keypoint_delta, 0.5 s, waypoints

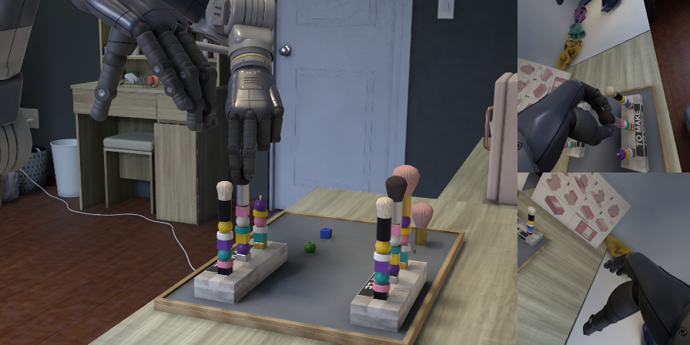R -102 100 704, 0 100 0, 92 0 -38, 96, tips 15 -12 123, 21 106 124, 4 106 125, -13 107 122, -28 104 102. L -22 221 1018, 0 100 1, -5 -1 100, 19, tips 15 -30 124, 24 -64 125, 6 -64 125, -10 -41 57, -21 -40 52. Base. Camera 1198, 0 22 98, 100 -1 0

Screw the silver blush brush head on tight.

R500500500 L502500499521499474478499524t502485496i499507498m500507498r499499499l500498498 B500500500
